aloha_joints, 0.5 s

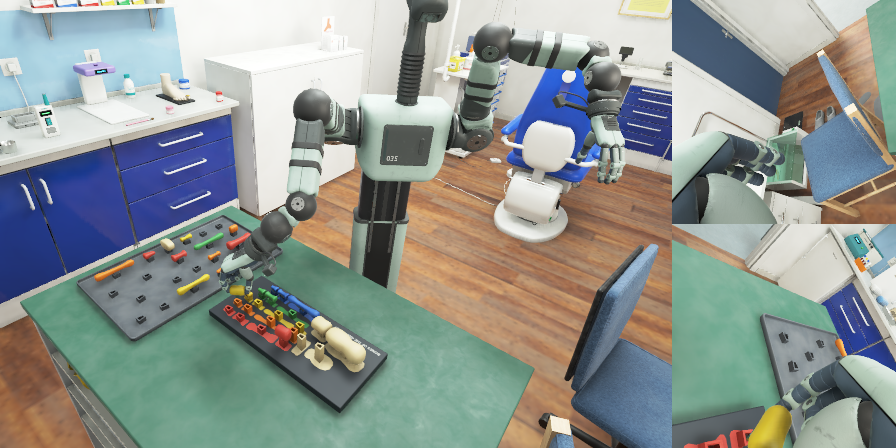R joints 122 12 -4 86 43 -22 61, 508 -449 122, 0 0 -100, -9 -100 0, 19, tips 12 18 105, 13 61 105, 6 38 53, -8 36 47. L joints 158 -16 -69 106 -70 -25 1, 436 353 428, 0 0 -100, -100 0 0, 81, tips 13 10 103, 18 -89 104, 3 -89 105, -11 -90 102. Torso joints 829. Base. Camera 1260 -281 796, -84 7 -54, 5 100 5
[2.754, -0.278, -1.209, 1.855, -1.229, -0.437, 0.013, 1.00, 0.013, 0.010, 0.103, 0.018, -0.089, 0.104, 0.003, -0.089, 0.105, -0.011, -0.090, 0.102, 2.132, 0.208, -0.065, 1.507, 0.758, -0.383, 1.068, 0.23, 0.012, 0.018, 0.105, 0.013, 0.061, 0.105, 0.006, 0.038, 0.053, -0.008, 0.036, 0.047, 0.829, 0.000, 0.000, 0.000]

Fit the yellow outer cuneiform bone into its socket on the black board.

[2.754, -0.278, -1.210, 1.855, -1.230, -0.437, 0.012, 1.00, 0.013, 0.010, 0.103, 0.018, -0.089, 0.104, 0.003, -0.089, 0.105, -0.011, -0.090, 0.102, 1.960, 0.001, 0.036, 1.180, 0.988, -0.824, 1.299, 0.04, 0.013, 0.029, 0.103, 0.014, 0.050, 0.103, 0.006, 0.038, 0.053, -0.008, 0.036, 0.047, 0.829, 0.000, 0.000, 0.000]
